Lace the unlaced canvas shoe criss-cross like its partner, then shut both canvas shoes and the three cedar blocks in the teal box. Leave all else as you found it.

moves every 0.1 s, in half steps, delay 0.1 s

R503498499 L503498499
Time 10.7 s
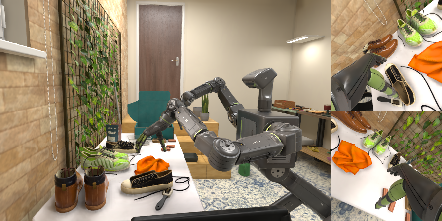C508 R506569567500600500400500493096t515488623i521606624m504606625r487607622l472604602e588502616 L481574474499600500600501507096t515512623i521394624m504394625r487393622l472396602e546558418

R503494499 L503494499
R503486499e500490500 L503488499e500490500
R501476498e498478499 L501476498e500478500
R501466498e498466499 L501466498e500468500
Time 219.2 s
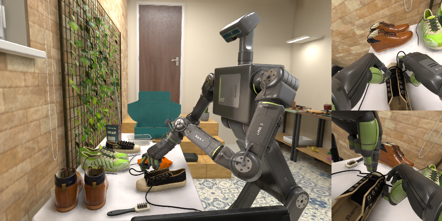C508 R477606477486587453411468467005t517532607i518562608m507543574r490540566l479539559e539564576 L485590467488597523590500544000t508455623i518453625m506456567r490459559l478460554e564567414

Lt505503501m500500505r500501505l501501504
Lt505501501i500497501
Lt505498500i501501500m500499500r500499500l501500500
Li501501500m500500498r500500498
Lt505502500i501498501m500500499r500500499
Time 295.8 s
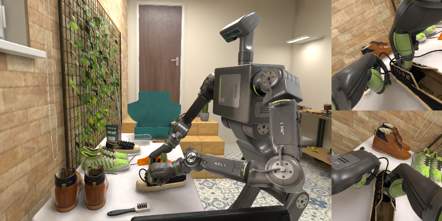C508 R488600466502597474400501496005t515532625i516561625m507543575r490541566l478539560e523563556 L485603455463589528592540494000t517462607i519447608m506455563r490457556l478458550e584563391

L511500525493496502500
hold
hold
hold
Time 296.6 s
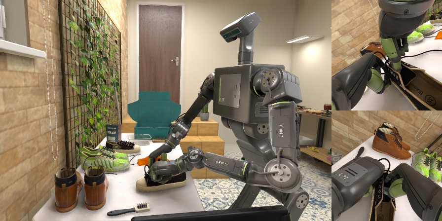C508 R488600466502597474400501496005t514533624i516561625m507543575r490541566l478539560e523563556 L487603460462589524591540495000t517462607i519447608m506455563r490457556l478458550e585566396

Rt502499500
hold
Rt501501500i500497499
Rt501505499i501493498m500500497r500500498l501500498
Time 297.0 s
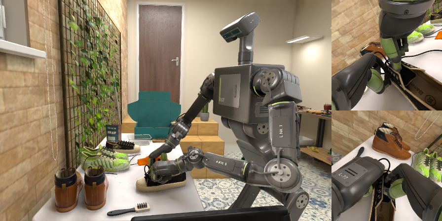C508 R488600466502597474400501496004t515533624i516561625m507543575r490541566l478539560e523563556 L487603460462589524591540495000t517462607i519447608m506455563r490457556l478458550e585566396

Rt501504499i501495498r500500497
R504504499m500500497l501500497
R504508499t501503499i500499500m500500497r500500497
R504508501i500499500m500500497r500500497l500500498
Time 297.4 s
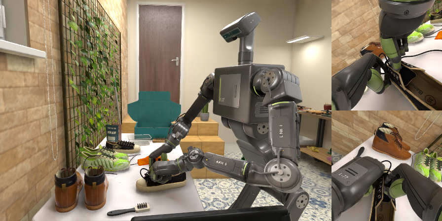C508 R488601466501597474400500496000t515536623i517555623m507544572r490541563l479539557e523563556 L487603460462589524591540495000t517462607i519447608m506455563r490457556l478458550e585566396

Rt501504499i500497499m500500497l500500498
Rt502505499i501495499m500500497r500500497l500500498 L502498501
Rt501507498i501494498m500500497l500501498
Rt501508498i501492498m500500497r500501497l500501498
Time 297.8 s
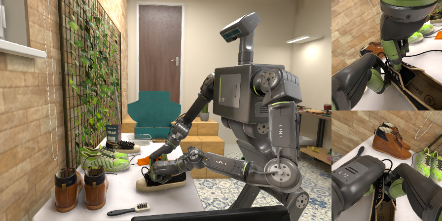C508 R489601467502597474400501496000t515538622i517554623m507544568r490540560l479540555e523563556 L487603460462589524591540495000t517462607i519447608m506455563r490457556l478458550e585566396

Rt502510497i502490496m500500497l500501498
Rt502511497i502489496m500500497r500501498l500501498
Rt502512496m500501498
Rm500501498r499501499l500501499
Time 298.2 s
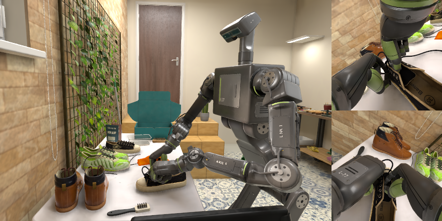C508 R489602466502597474400500496000t515539623i517553624m507544564r490541558l478541552e523563556 L487603460462589524591540495000t517462607i519447608m506455563r490457556l478458550e585566396

Rt502512496i502488495r499501499
hold
Rr500501499
hold
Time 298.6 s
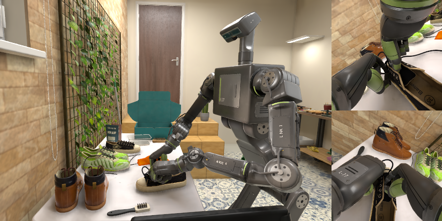C508 R489602466502597474400500496000t515539623i518554624m507545563r490542556l478542551e523563556 L487603460462589524591540495000t517462607i519447608m506455563r490457556l478458550e585566396

hold
R502498501
R502494501
R502490501t501512496
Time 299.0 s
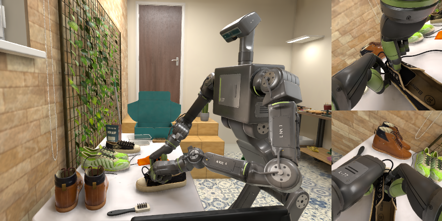C508 R489601466502597474400501496000t515539623i518554624m507545562r490543556l478542551e523563556 L487603460462589524591540495000t517462607i519447608m506455563r490457556l478458550e585566396

R502490501t501510496i501490496
R503492499t501508497i501491497
Rt500503499i499496499
hold
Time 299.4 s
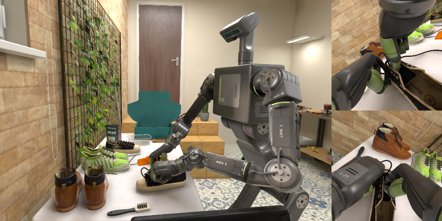C508 R489600466502597474400501496000t515539623i517554624m507545562r490543556l478542551e523563556 L487603460462589524591540495000t517462607i519447608m506455563r490457556l478458550e585566396

R502496501t501504499i500496499m500500501
hold
Rt501505499i501495499
Ri501494498
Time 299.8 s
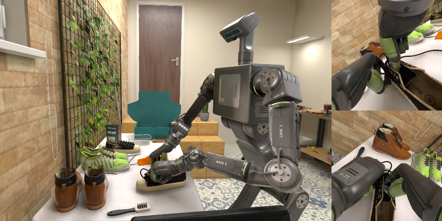C508 R489600466502597474400501496000t515539623i517554625m507545563r490543556l478542551e523563556 L487603460462589524591540495000t517462607i519447608m506455563r490457556l478458550e585566396

Rt501506499
Rt501507498i501493498m500500499
hold
Rt501508497i501492497
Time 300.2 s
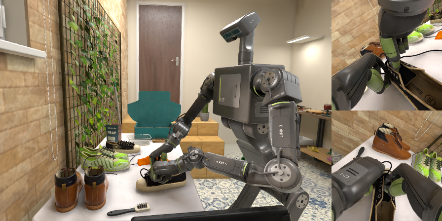C508 R489600466502597474400501496000t514539624i517553625m507545563r490543556l478542551e523563556 L487603460462589524591540495000t517462607i519447608m506455563r490457556l478458550e585566396

Rt501509497i501491497
hold
Rt502509497
Rt502510497i502491496
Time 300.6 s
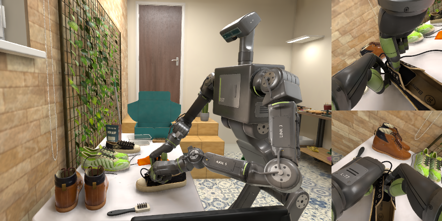C508 R489600466502597474400501496000t514539624i517552625m507545562r490543556l478542551e523563556 L487603460462589524591540495000t517462607i519447608m506455563r490457556l478458550e585566396

Ri502490496
Rt502511497
hold
Rt502511496
